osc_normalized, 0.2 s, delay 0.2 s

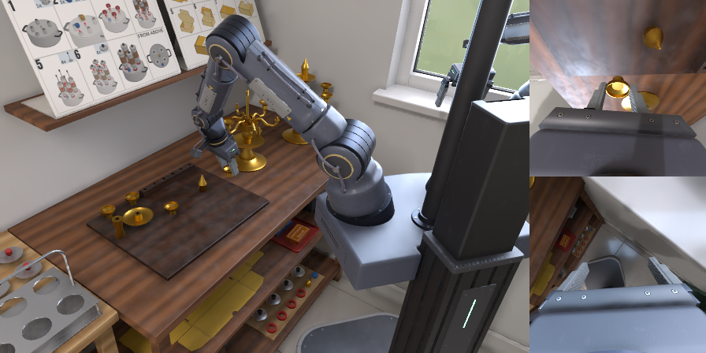R 307 -271 304, 25 -5 -97, -17 -98 0, 110. L 425 403 89, 18 -29 -94, 86 51 0, 41. Base. Camera -704 604 799, 81 -23 -54, -25 -97 3

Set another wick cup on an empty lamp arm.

[-0.002, -0.002, 0.000, 0.000, 0.000, 0.000, -1.00, 0.084, -0.169, 0.262, 0.009, 0.009, 0.017, 0.44, 0.000, 0.000, 0.000]
